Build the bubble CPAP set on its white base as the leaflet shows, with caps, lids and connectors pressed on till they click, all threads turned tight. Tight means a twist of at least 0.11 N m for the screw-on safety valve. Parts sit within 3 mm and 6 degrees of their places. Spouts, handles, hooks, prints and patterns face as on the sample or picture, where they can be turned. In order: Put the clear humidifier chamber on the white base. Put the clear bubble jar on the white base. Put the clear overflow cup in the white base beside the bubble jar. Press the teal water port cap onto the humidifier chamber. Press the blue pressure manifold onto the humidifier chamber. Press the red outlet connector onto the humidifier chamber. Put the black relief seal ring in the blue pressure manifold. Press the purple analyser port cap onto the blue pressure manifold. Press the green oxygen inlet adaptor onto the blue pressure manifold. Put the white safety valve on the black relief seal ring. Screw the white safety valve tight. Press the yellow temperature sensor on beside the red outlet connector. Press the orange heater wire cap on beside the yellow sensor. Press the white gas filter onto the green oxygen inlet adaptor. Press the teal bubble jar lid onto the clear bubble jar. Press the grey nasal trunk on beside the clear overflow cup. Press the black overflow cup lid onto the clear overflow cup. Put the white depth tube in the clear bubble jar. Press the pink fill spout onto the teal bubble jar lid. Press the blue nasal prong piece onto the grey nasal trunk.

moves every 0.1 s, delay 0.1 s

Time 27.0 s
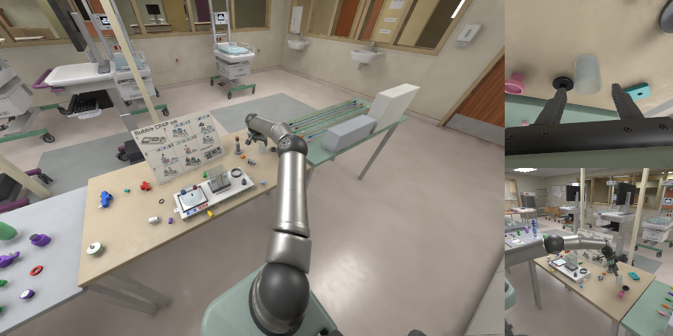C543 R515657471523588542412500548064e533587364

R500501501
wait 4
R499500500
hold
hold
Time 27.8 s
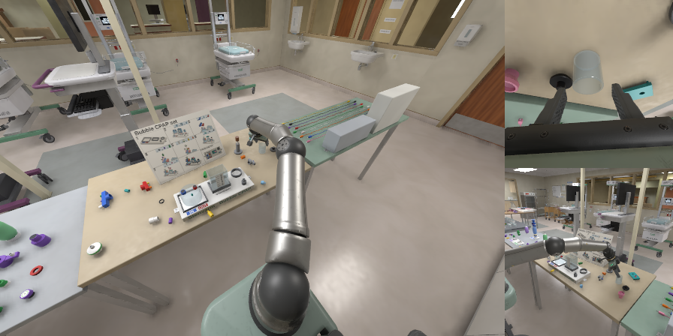C543 R516658473524587544412500547064e532589364

hold
R501507502
R502514503
R502517504
R502516504
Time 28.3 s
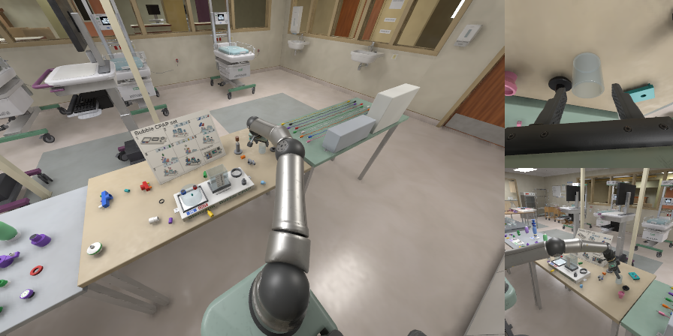C543 R516661474524587544412500547064e532591365

R502513503
R502509502
R501506501
R501504501
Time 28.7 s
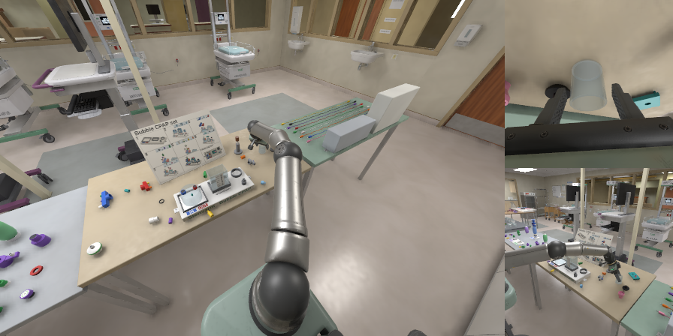C543 R517666475524587544412500547064e531595366

hold
hold
R500500500500500500479
hold
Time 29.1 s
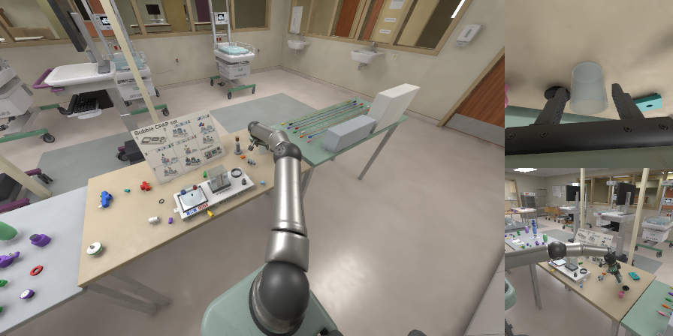C543 R517668476524587544412500547064e531596366

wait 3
R500500500500500500495
hold
hold
R498487495500501501500
R497474487500504502500
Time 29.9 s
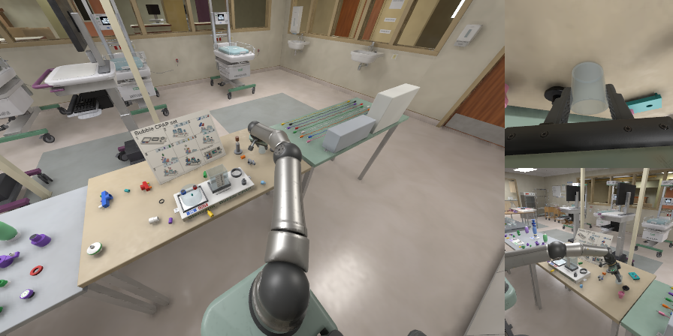C543 R517668476524587544412500547047e531596366

R498467473498512505500e514468488
R498468461496519509500
R499469456495523511500
R498472456495525510500
